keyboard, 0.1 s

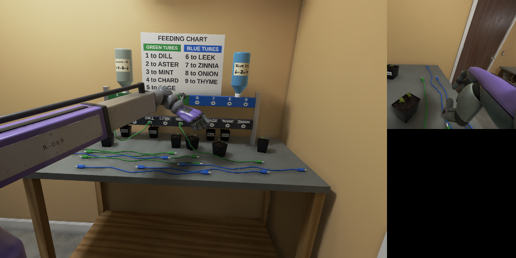R 52 251 835, 48 87 13, 66 -26 -70, 9, tips 17 28 104, 18 68 105, 6 36 86, -8 31 78, -18 32 70. Base. Camera 402, 1 28 96, 100 -3 0

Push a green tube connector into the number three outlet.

> d11 s13 i1 e2 j1 x1
